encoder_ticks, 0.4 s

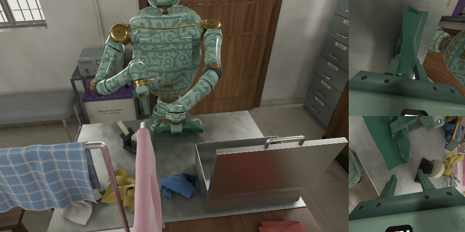R joints 40 29 -47 135 72 -128 16, 436 -101 111, 50 19 -84, 86 1 51, 55. L joints 80 0 -84 43 145 -132 5, 479 31 43, -56 -1 -83, -83 -2 56, 36. Torso joints 293. Base. Camera 1381 25 769, -81 0 -59, 3 100 -3
2507,2373,1508,3579,2869,590,2227,55,2958,2043,1093,2540,3695,549,2103,36,293,0,0,2048

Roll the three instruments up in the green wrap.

2506,2374,1509,3579,2869,591,2227,55,2953,2141,1100,2798,3510,692,2153,26,293,0,0,2048
